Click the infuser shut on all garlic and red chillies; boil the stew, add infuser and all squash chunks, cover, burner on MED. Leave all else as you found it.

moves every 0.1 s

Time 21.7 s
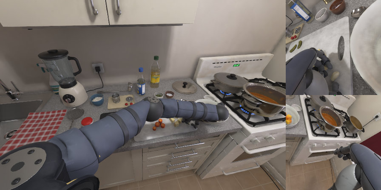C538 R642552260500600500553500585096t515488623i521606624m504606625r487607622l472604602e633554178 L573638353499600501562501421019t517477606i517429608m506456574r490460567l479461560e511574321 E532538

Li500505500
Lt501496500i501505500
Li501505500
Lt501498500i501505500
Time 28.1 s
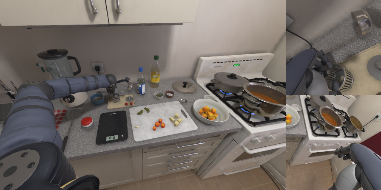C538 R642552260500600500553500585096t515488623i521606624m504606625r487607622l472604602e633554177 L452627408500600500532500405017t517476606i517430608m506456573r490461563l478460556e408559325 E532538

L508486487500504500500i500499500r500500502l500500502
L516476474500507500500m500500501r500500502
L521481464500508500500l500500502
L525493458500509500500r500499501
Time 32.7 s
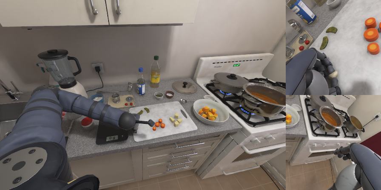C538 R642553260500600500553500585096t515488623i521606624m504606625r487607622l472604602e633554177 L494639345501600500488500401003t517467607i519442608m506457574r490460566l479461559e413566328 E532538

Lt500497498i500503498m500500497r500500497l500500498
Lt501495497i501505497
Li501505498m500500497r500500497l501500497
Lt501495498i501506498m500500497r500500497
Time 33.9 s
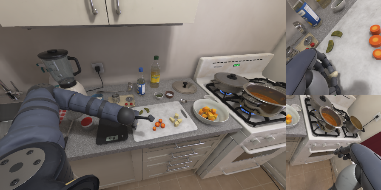C538 R642553260500600500553500585096t515488623i521606624m504606625r487607622l472604602e633554177 L492627348501600500491500400002t518466606i519443607m507456564r490459557l478459552e410562326 E532538

L485462523500495500500
L477475534500495500500
L472488542500495500500r500498499l500499499
L470497545500495500500
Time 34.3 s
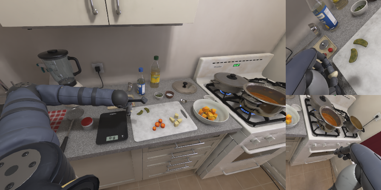C538 R642552260500600500553500585096t515488623i521606624m504606625r487607622l472604602e633554177 L483621362501600499498499400002t518466606i519443607m507455563r490457556l478458551e404559322 E532538

L470501545500496500500
L471500545500496500500
L471500545501495500500
L470500544501495500500
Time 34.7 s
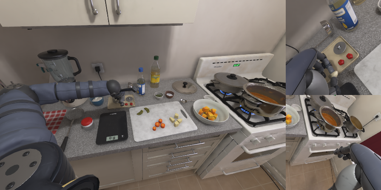C538 R642552260500600500553500585096t515488623i521606624m504606625r487607622l472604602e633554177 L470621382501600499505499400002t518466606i519443607m507455563r490457556l478458551e400559318 E532538

L470500544501496500500e501496503
L470501545500496501500
L471501544501495500500
L474505540501495500500
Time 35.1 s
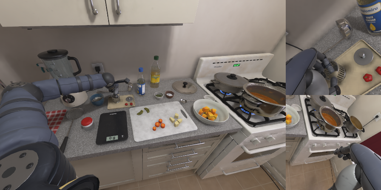C538 R642553260500600500553500585096t515488623i521606624m504606625r487607622l472604602e633554177 L457621402501600499511499401002t518466606i519443607m507455563r490457556l478458551e402558320 E532538

L481512529501496500500
L489518516
L495514506500499500500
hold
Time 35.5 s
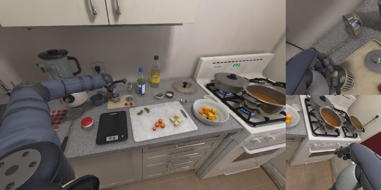C539 R642552260500600500553500585096t515488623i521606624m504606625r487607622l472604602e633554177 L452627408501600499514499401002t518466606i519443607m507455563r490457556l478458551e405559323 E532538

L501500500
hold
hold
L500502500
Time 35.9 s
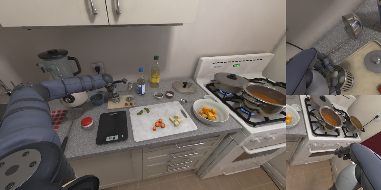C538 R642553260500600500553500585096t515488623i521606624m504606625r487607622l472604602e633554177 L452627408501600499514499401002t518466606i519443607m507455563r490457556l478458551e405559323 E532538

L500503500t500496498i501504498
L500502500t500499499i500502499
Lt500501500i500499500
Lt500503500i500498500
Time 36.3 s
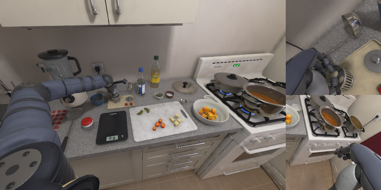C538 R642553260500600500553500585096t515488623i521606624m504606625r487607622l472604602e633554177 L452628408501600499514499401004t517467606i518442608m507455563r490457556l478458551e406560323 E532538

Lt500504502i500497500
Lt500505501i499496499
Lt500507500i499491500m500501505r500502504l501502503
Lt500505499i499492500m500502507r500501504l501503504
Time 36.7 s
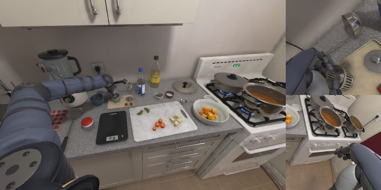C538 R642553260500600500553500585096t515488623i521606624m504606625r487607622l472604602e633554177 L452628408501600499514499401014t517474607i518434607m507456565r490458558l478459552e406560323 E532538

Lm500502507r500502507l500501503
Lm500500506r500500504l500501502
L500497500m500499504r500500503l500500502
L500479500m500499503r500500502
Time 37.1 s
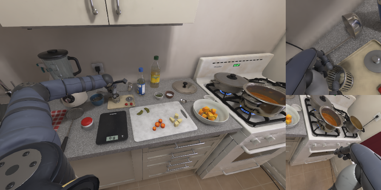C538 R642553260500600500553500585096t515488623i521606624m504606625r487607622l472604602e633554177 L452627408500600499514499401017t517475606i517431607m507457573r490459563l478460556e406560323 E532538

L500462500r500500502l500500502
L500471499r500500502
Ll500500502
L500500500r500501501
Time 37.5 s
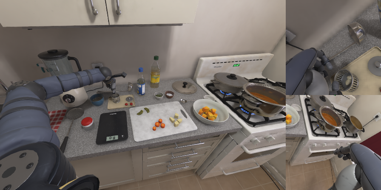C538 R642553260500600500553500585096t515488623i521606624m504606625r487607622l472604602e633554177 L452617408501600500514499401017t517475606i517431607m507457574r490459565l478460558e404558322 E532538

Lr500501501l501500501
Ll501500501
hold
Lt500500501i500499502m500500501
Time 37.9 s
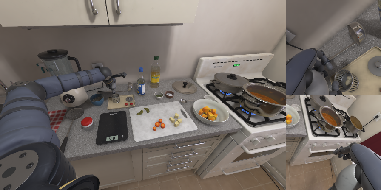C538 R642553260500600500553500585096t515488623i521606624m504606625r487607622l472604602e633554177 L452617408501600499514499401017t517475606i517431607m507457574r490460566l479460559e404558322 E532538

Lt500506509i500491511m499499512
Lt500518516i501478517m498486534
Lt500529515i503469513m499463546
Lt498529507i506475504m501443536
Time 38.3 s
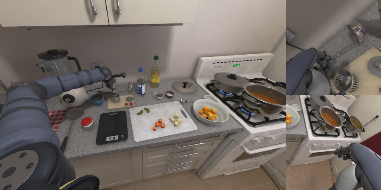C538 R642553260500600500553500585096t515488623i521606624m504606625r487607622l472604602e633554177 L452617408501600499514499401067t517499624i519401625m505433618r490460566l479460559e404558322 E532538

Lt499518501i506488499m502454516l500501501
Lt498508499i504496499m501473502
Lt499503499m500490499
hold
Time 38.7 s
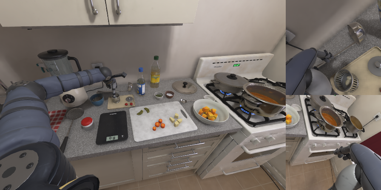C538 R642553260500600500553500585096t515488623i521606624m504606625r487607622l472604602e633554177 L452617408501600499514499401096t515512623i524394624m506395625r490460566l478461560e404558322 E532538

L501500500500501500500t500496501i500508502m500504500
L504499498500508500500t500488501i500516501m500512500
L508499496500515500500t500484501i500515501m500512500
L509499496501518500500t499487501i500510500m500511500
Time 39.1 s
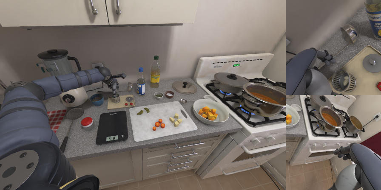C538 R642553260500600500553500585096t515488623i521606624m504606625r487607622l472604602e633554177 L455617407500600499499499400075t516498624i524410626m506406625r490460566l478461560e403558321 E532538

L509499496501519500500t499488500i500511500m500512500
L510499495500519500500t500487500i500511500m500512500
L510500495500518500500t500489500i500511500m500512500
L509500496500518500500t500490500i500511500m500512500
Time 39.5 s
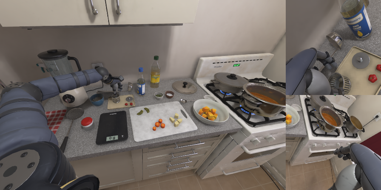C538 R642553260500600500553500585096t515488623i521606624m504606625r487607622l472604602e633554177 L460617405500600500468500405044t515483625i524425626m506423626r490460566l478461560e402558320 E532538

L509499496500519500500t500491500i500506500m500511500
L509499496500519500500t500498500i500504500m500505500
L509500496500518500500t500497500i500502500m500503500e501498502
L509500496500518500500t500497499i500503499m500502499l500500499e502497502
